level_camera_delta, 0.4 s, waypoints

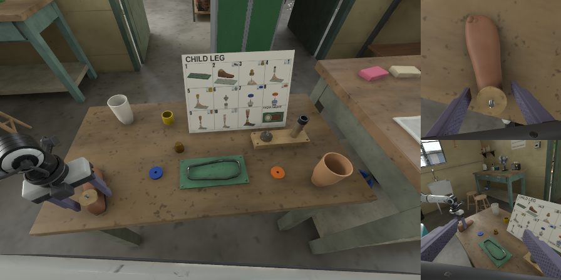R 339 146 176, -86 29 42, 50 30 81, 128. L -362 537 181, 0 100 0, 86 0 51, 78. Base. Head 2 53. Camera 577, 0 79 61, 100 0 0

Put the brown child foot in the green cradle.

R500500500500500500500 L500500500500500500460 B500500500 E500500
